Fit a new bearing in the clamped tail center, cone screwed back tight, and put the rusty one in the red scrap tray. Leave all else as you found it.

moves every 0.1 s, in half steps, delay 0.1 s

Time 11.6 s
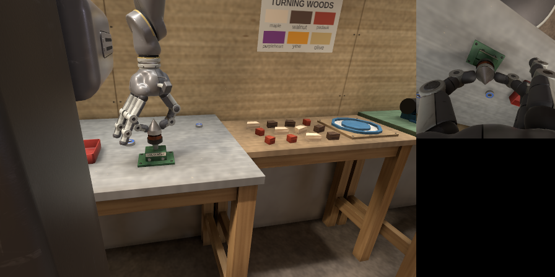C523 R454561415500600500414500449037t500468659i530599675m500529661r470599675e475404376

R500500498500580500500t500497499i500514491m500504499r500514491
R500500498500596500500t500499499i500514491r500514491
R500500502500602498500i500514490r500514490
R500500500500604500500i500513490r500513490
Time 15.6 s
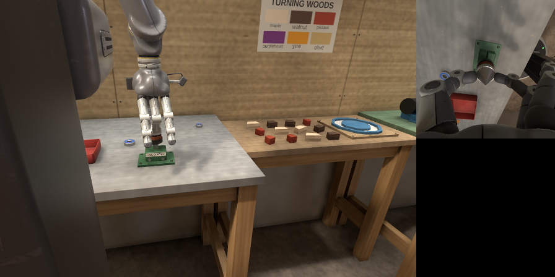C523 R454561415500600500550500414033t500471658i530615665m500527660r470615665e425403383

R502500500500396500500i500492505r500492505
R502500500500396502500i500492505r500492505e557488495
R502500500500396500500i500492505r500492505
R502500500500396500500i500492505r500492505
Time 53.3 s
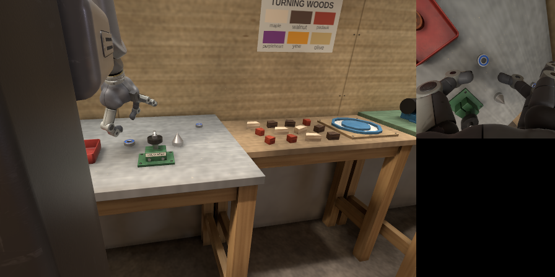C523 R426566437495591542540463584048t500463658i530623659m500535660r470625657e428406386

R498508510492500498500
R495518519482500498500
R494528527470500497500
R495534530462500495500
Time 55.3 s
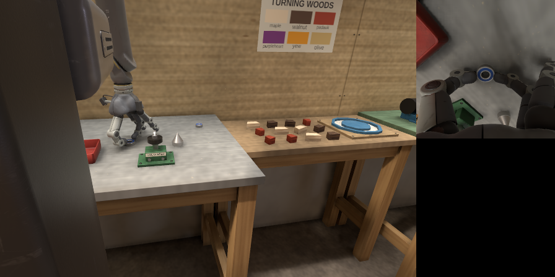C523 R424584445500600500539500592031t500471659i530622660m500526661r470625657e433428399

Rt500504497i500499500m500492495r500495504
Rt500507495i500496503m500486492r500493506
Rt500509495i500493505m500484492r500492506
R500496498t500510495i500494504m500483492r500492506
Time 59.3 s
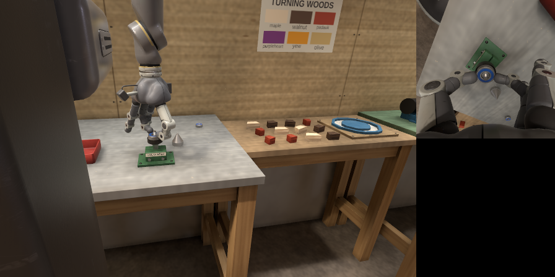C523 R455567415500600501427500569032t500471656i530608670m500526658r470594676e464405382

hold
hold
R499522498t500513496m500480493
R499512498t500500501m500498501
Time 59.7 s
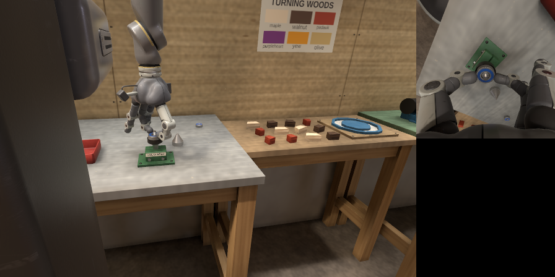C523 R455567415500600501427500569031t500471657i530608670m500526658r470594676e464405382

R501504496t500498500m500500501
R501498496t500497499m500502500
R501492496t500496500m500504500
R500486498t500494502i500505497m500508502r500509496
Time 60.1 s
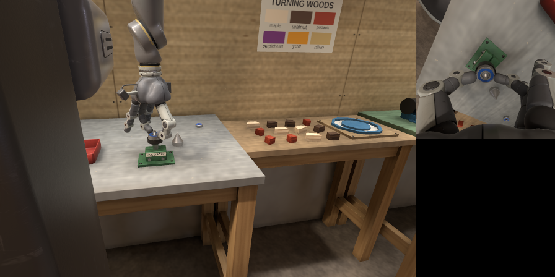C523 R455566415500600500427500568035t500469656i530608670m500528658r470594676e465404381

R500472500t500494503i500507495m500507503r500516491
R501464504m500505503r500517491
R511468525500508500500i500511491r500516490
R523480553500516500500i500509492m500501501r500513491
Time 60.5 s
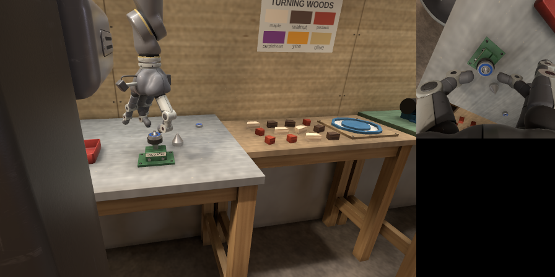C523 R456559417500600501428500570047t500463659i530615665m500534661r470613666e467400377

R534496582498520500500i500509492m500501500r500511491
R545508599498522500500i500509492r500508494
R541520596500522502500i500507494r500505496
R537526580502518500500i500503497
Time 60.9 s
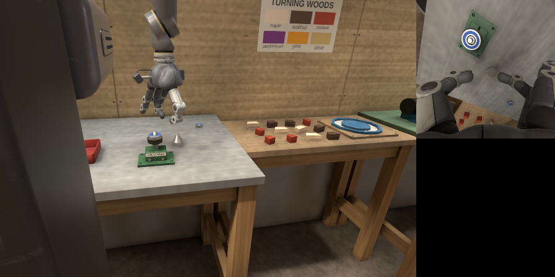C523 R464560437500600499440501580049t500463659i530622660m500535661r470624657e473409382

R525524553502512499500i500504496
R512518527
R506510512
R503506505502500500500
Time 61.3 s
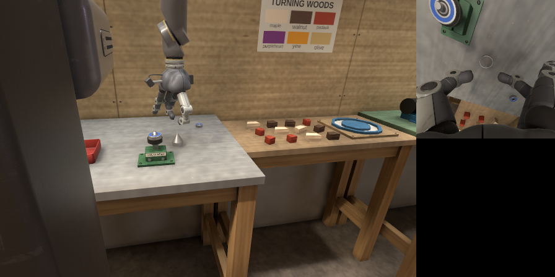C523 R468564445500600499445501583049t500463659i530621660m500535661r470625657e474415386

R501504502
hold
hold
hold
R500518500t500500499i500503497m500499499
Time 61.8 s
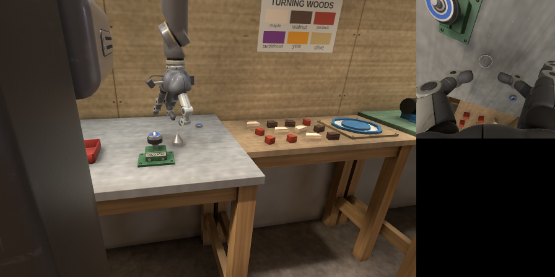C523 R468565445500600500445500583049t500463659i530621660m500535661r470625657e474416386

R500538500
R498564500
R500576500t500500499i500503497
R500562500
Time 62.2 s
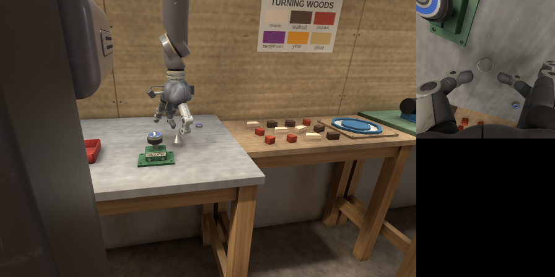C523 R468577445500600500445500583048t500463658i530620661m500534660r470625657e474425391

R500538500i500503497
R500520498i500503497
R498510500
R500504502i500506494
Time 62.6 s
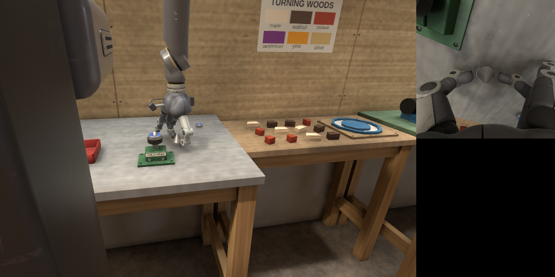C523 R468583445500600500445500583048t500463658i530618663m500534660r470625657e474430394

R500502500
hold
hold
Rt500508500m500492500
Rt500511500i500506495m500489500
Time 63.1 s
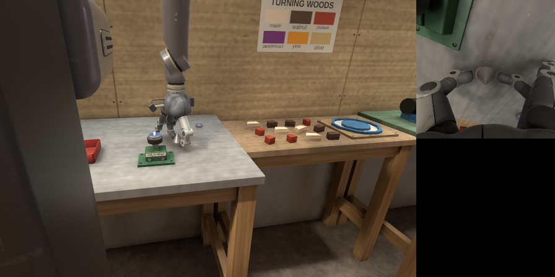C523 R468583445500600500445500583045t500464658i530619662m500533660r470625657e474430394

R499498498m500488500
Rt500508500m500497500
Rt500502498i500501499m500494497r500499501
Rt500502497i500497502m500493495r500497503
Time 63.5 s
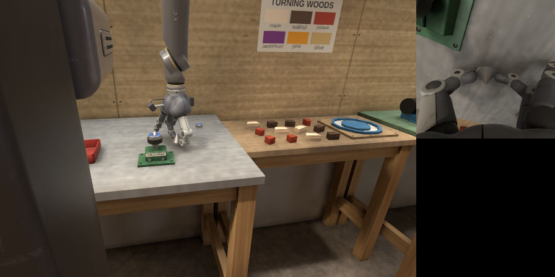C523 R468583445500600500445500583033t500471659i530624658m500528661r470625657e474430393

Rt500504497i500496504m500490496r500495504
Rt500506497i500494505r500495504
R500490500t500507497i500492506m500491497r500496504
R500474500i500494504m500490496r500493505
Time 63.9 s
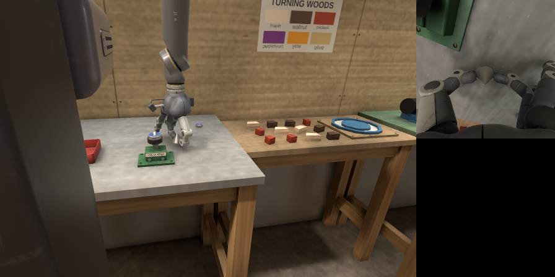C523 R468583445500600500445500583033t500470658i530617663m500526661r470619662e474429393

R499448498500490500500t500508496i500495503m500489495r500494504
R496418489500474500500i500495504m500488495r500498502
R490406473500450500500t500509496i500495504m500487494
R481412457500422500500i500495504m500486494r500505496
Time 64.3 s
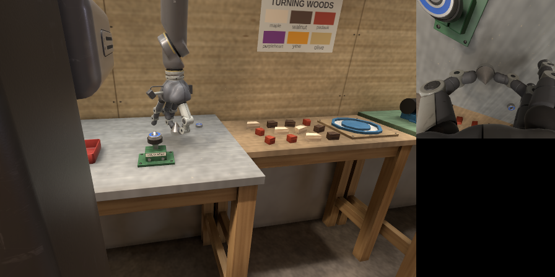C523 R466567442500600501429499570033t500470658i530611668m500526661r470612668e475416386

R476430445498406500500t500510496i500497501r500502498
R475452441498402500500t500510495i500499500m500485493r500501499e523458454
R473470438498402500500t500511495i500499501m500484493
R472482436498402500500i500496502m500483492r500503498
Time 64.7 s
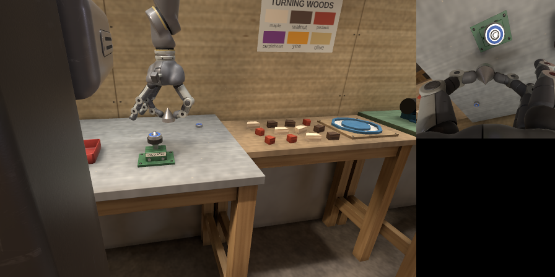C523 R461555429500600501400500503033t500470659i530608669m500526661r470609669e479405375

R473492440498408501500
R475500447500420502500t500512494i500497501m500482491r500502498
R481504459500440500500t500513494i500496502m500481491
R488506473498462500500
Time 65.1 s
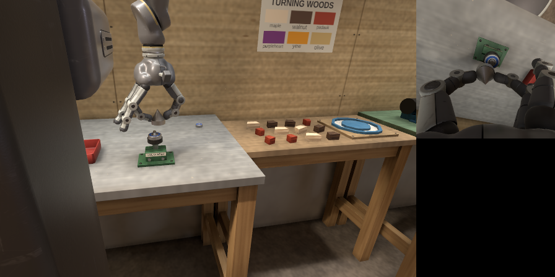C523 R456555418500600501416501445033t500470659i530603672m500526661r470608670e480402371

R493504484498482500500t500514493i500495503m500480490r500502499
R498504491
R499502496500500502500i500496502m500478489r500503498
hold
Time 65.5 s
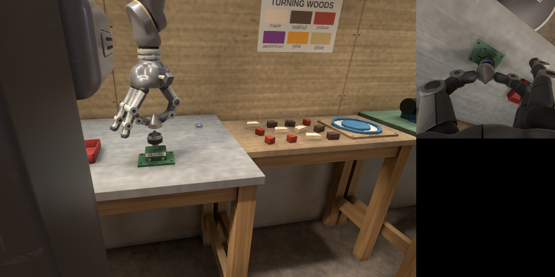C523 R455556415500600500421500438033t500470659i530598675m500526661r470608671e480402372

R500498500500500500500
Rt500515492i500498501r500501499
hold
R498500500
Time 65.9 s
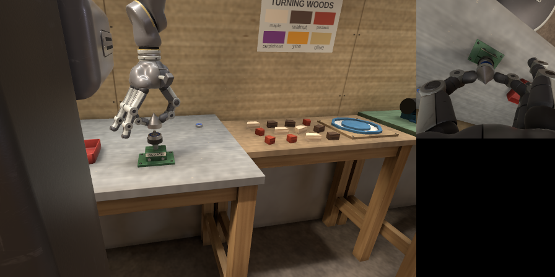C523 R455556415500600500422500438033t500470659i530596676m500526661r470605672e480402372

R498506500
R498510500
R498510500
R500508500
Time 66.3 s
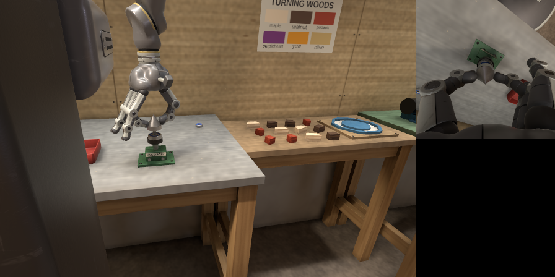C523 R454558415500600500421500438033t500470659i530595676m500526661r470603673e480403373

R500508500
R500508500
R500506500
R500502500500508500500
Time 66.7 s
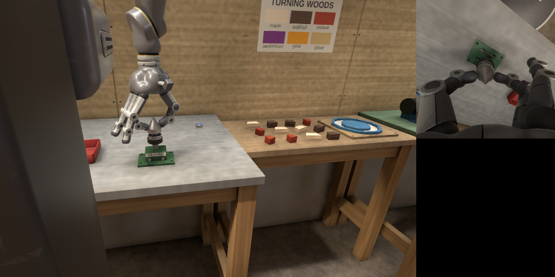C523 R454560415500600500422500438033t500470659i530595676m500527661r470603673e480404374

R500502500500522500500
R500502500500544500500e489498504
R500502500500566498500
R500502500500584498500
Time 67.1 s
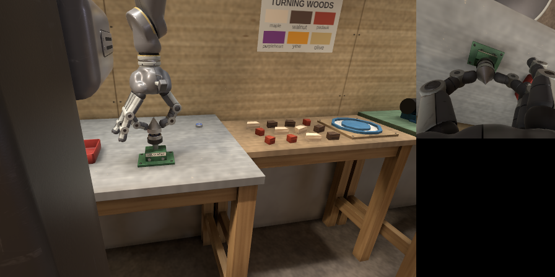C523 R454560415500600500406500466033t500470659i530595676m500527661r470603673e477403375

R502502500500596500500
R502502500500600500500
R500502500500602500500
R500502500500604500500
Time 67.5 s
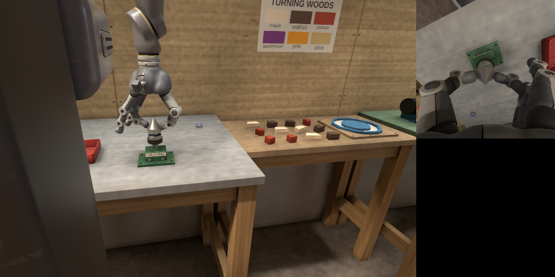C523 R454560415500600500408500540033t500470659i530595676m500527661r470603673e469401376

R500502500500604500500
R500502500500602500500
R500502500498602500500e467498509
R500502500498602500500
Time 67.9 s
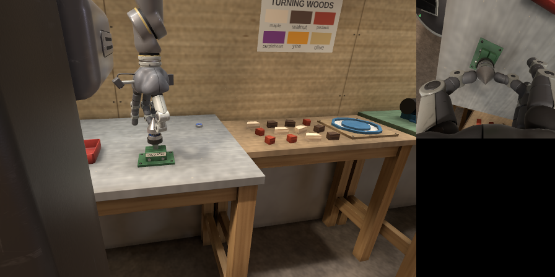C523 R455560415499600500464500593033t500470659i530595676m500527661r470603673e462400378

R500502500500602498500
R500502500500602498500
R500502500500604500500
R500502500500602500500
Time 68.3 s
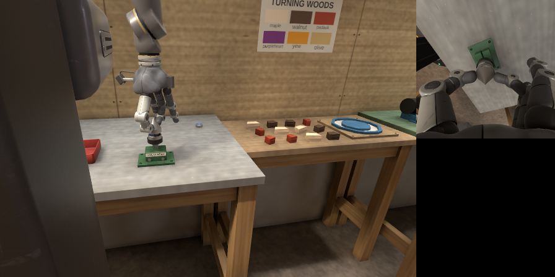C523 R455560415500600500541500591033t500470659i530595676m500526660r470603673e454399379

R500502502500602500500
R500502502500602500500e470502507
R500502502498602500500
R500502502498602500500
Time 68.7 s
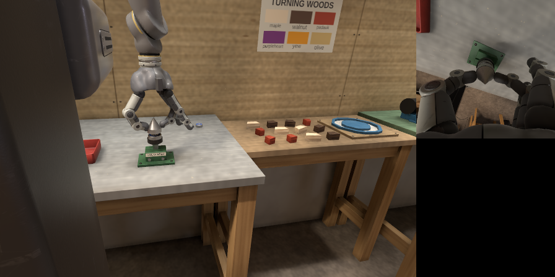C523 R455560415500600500594500535033t500470659i530595676m500526660r470603673e447399380

R500502502500602498500
R500502502500602498500
R500502502500602500500e468506505
R501502502500602500500
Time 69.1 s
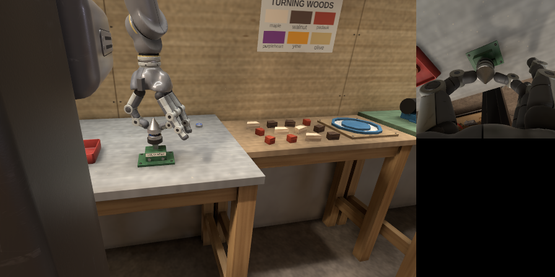C523 R454560415500600500591500459033t500470659i530595676m500527660r470603673e439399381

R501502502500602500500
R501502502500602500500
R501502502500602500500
R501502502500602500500e452516505
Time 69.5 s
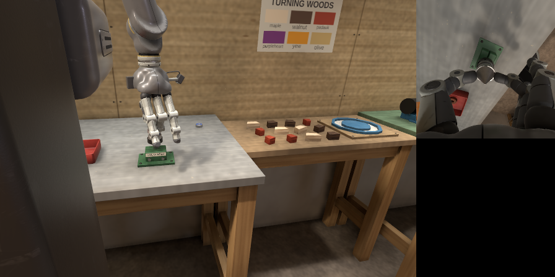C523 R454560415500600500535500406033t500470659i530595676m500526660r470603673e429401382

R501502502499602498500e452518505
R501502502499578498500
R502502500500538500500
hold
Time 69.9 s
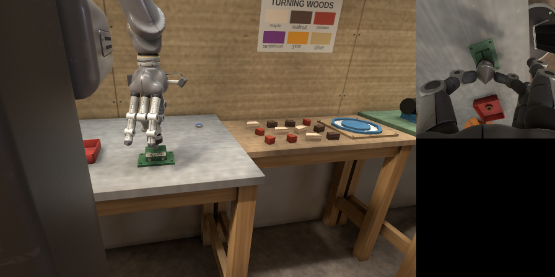C523 R454560415500600500480500402033t500470659i530595676m500527661r470603673e422403383

hold
R500498500500500500500
hold
hold
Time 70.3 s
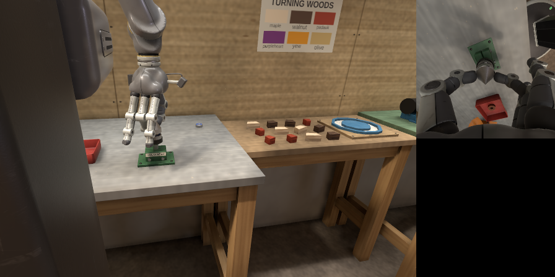C523 R454560415500600500479500402033t500470659i530595676m500526661r470603673e421403382

hold
R502500500500494500500t500513493i500499500m500481492
R502502500500490500500t500506497m500492497r500502499
R502502500500488500500t500499500i500501500m500501500r500501500
R502502500500482500500t500498500i500501500m500502500
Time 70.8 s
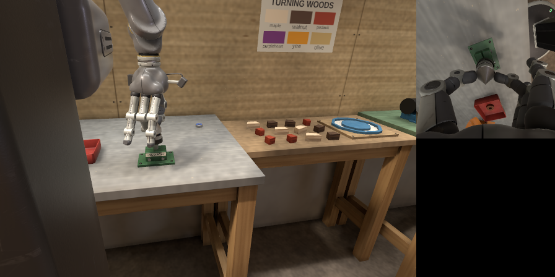C523 R454560415500600500484500401033t500470659i530594676m500527661r470603673e422403383

R502502500502464500500t500496500m500503500
R502500500502442500500t500495500m500505500r500499501
R502500500500420500500i500512494m500505500r500509494
R500500500500404500500i500517490m500503500r500513491
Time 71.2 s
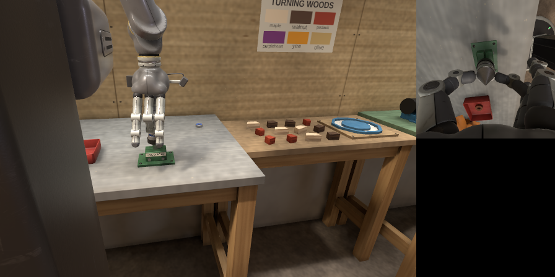C523 R455560415500600500519500402040t500467659i530596676m500530661r470604673e428402382

R500500500500398500500i500516490r500511493
R500498500500396500500i500515490r500510492
R500498500500396502500i500513490r500508493
R500500500500396502500t500500499i500509492r500505496e550494495
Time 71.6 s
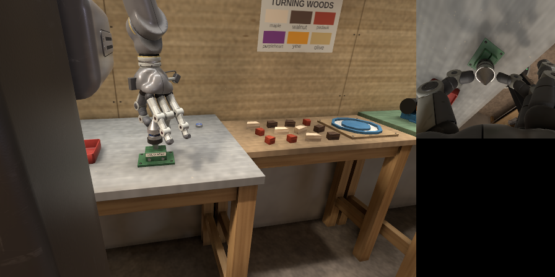C523 R455560415500600500583500445044t500465658i530618663m500532661r470616664e438400381

R502500500500398500500i500504496r500505496
R500500500500398500500i500505496r500505496
R498500500500396500500r500505495
R500500500500398502500r500504496
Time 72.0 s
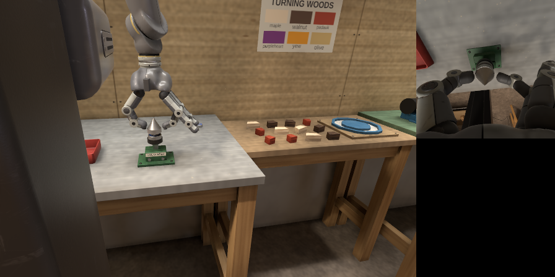C523 R455560415500600500597500522044t500465658i530620661m500532661r470621660e446399381

R500500500500398502500i500504496r500504496
R500500500500398500500
R500500500500398500500
R500500500500398500500i500504496
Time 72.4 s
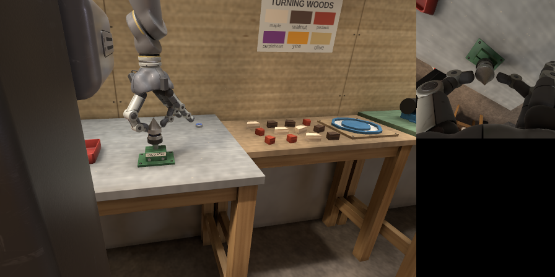C523 R455560415500600500552500586044t500465658i530622660m500532661r470621660e453399380

R500500500500396500500i500503497r500505496
R500500500500398500500e543504493
R500500500500398500500r500503497
R500500500498398500500
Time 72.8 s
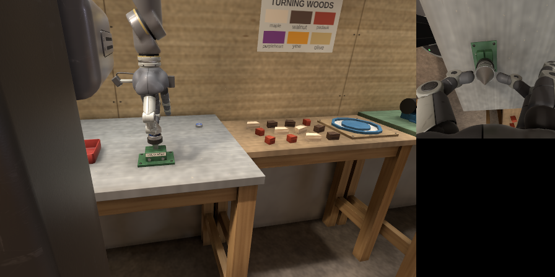C523 R454560415500600501474500597044t500465658i530621660m500532661r470625657e462400378

R499500498498398500500i500503497
R498500500500396502500
R500500500500396502500
R502500500500398500500i500503497
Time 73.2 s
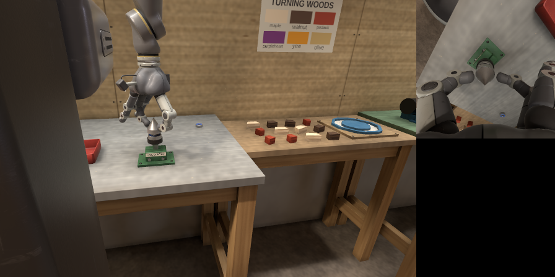C523 R454560415500600500412500548044t500465658i530620661m500532661r470625657e471402377

R500500500500398500500
R499500498500396500500i500503497
R500500498500398500500i500503497
R502500500500404500500i500506494
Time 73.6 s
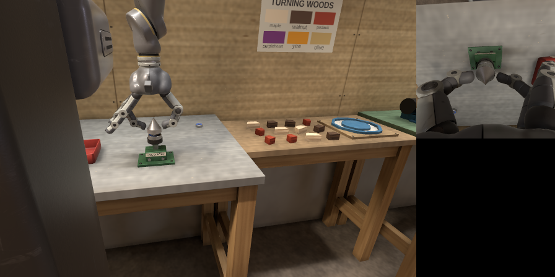C523 R454560415500600500405500470044t500465658i530618663m500532661r470625657e478404375

R500500500500442500500
R500500500500482500500
R500500500500498500500
hold
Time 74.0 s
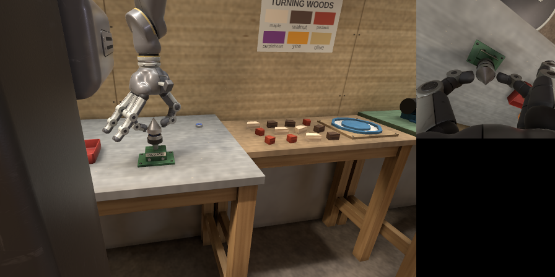C523 R454560415500600500422500438044t500465658i530619662m500532661r470625657e480405374

Rt500506500m500495499
R500500500500506500500t500513500m500487499
R500500500500510500500t500513500
R500500500500512500500t500501500m500498499r500499501
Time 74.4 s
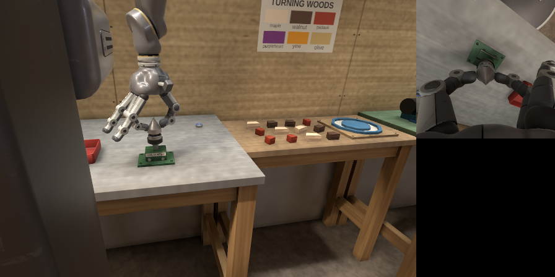C523 R454560415500600500420500441033t500471659i530619662m500528661r470625657e480404374

R500502500500518500500t500501497i500504497m500495496r500496504
R498502500500536500500t500501497i500502498m500494496r500493506
R500500500500556500500t500505498i500500499m500491497
R500500500500580500500i500498502e483494504
